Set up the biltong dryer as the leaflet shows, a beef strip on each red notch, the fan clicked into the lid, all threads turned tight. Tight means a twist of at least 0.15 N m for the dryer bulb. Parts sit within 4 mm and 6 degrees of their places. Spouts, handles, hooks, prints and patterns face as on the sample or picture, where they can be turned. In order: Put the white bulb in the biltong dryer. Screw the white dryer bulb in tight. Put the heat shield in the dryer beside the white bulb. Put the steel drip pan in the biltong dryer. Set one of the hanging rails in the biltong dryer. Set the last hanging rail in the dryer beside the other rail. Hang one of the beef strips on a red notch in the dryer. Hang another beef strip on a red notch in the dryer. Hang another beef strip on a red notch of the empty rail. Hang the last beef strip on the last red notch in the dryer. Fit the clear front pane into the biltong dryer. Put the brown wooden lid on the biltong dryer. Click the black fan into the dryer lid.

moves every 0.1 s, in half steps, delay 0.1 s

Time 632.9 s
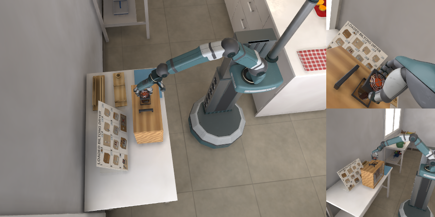C566 R476823416499600494401499490054t515512624i521581626m504582626e587742442

hold
R500512500
R500524500
R501536498
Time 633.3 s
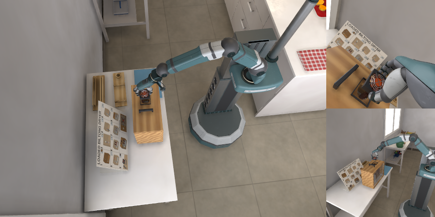C566 R475824417499600494400499490054t515512624i521581626m504582626e586743442

R501540498
R501532498
R500520500
R500510500
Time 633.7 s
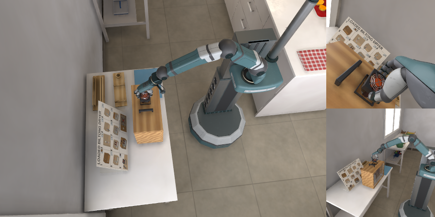C566 R475831416499600493400499490054t515512624i521581626m504582626e584745441

R500504500
hold
Rt502521497m500493499
R500500500
R500510500
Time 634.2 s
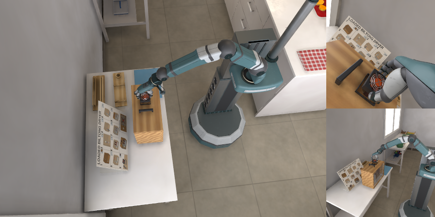C566 R475832416499600493400499490054t515512624i521581626m504582626e584745441

R502520501499500502500
R502524501
R502520501
R500512500
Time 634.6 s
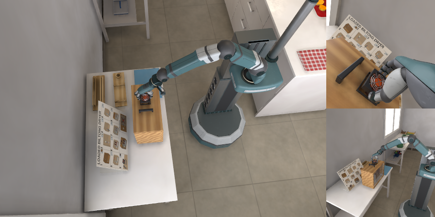C566 R476836417499600493400498490054t515512624i521581626m504582626e583746441

hold
hold
hold
R502504501
R502510501501500498500
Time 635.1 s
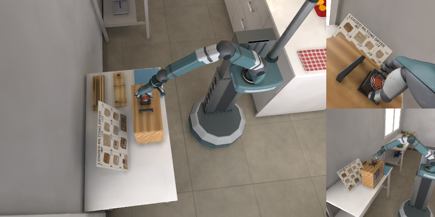C566 R476838417499600493400498490054t515512624i521581626m504582626e582747441

R500512500
R500512500
hold
hold
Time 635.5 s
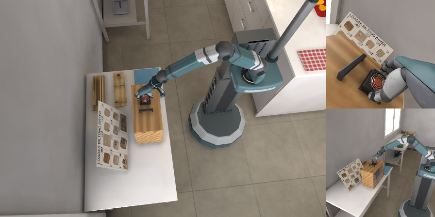C566 R476840417500600493400499490054t515512624i521581626m504582626e582748441

Rt501516498i499489499m500495500
Rt500505500i500496500m500498500
Rt500499500i500501500m500501500
Rt500497500i500503500m500503500
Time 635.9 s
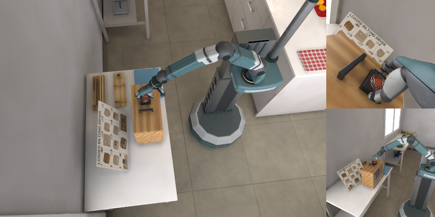C566 R476840417499600494401499490055t515511624i521581626m504582626e582748441

Rt500496500i500504500m500505500
hold
hold
Ri500501500
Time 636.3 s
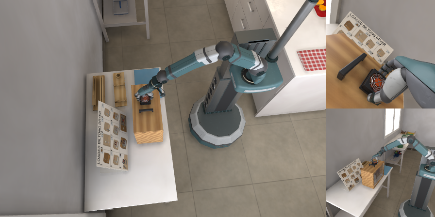C566 R476840417499600493400499490064t515507625i521585626m504587626e582748441

hold
hold
R500490500t500501500
R500482500m500499500
R500478500
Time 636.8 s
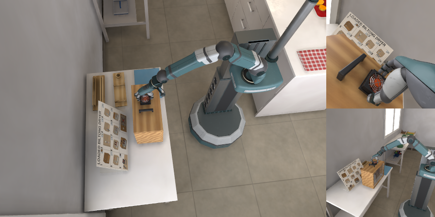C566 R476838417499600493400499490064t515507625i521586626m504587626e582747441

R501482498
hold
R500498500
hold
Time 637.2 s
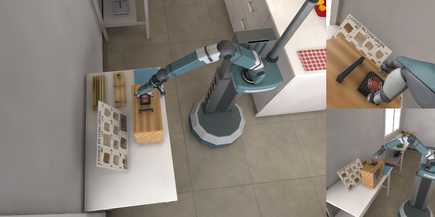C566 R476836417499600493400499490064t515507625i521586626m504586626e583746441

hold
Rt500505500i500495500m500494500
Rt500511500i500489500m500488500
Rt500511500i500489500m500488500
Rt500511500i500489500
Rt500504500m500494500
